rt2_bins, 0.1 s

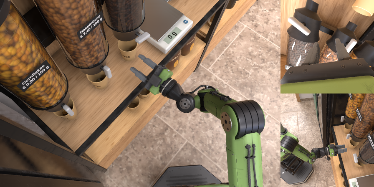R 565 273 1140, 70 71 0, -58 58 -57, 45. Camera 147 283 1942, 35 -1 -94, -6 -100 -1

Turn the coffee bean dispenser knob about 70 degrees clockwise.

0 140 119 128 119 119 128 132
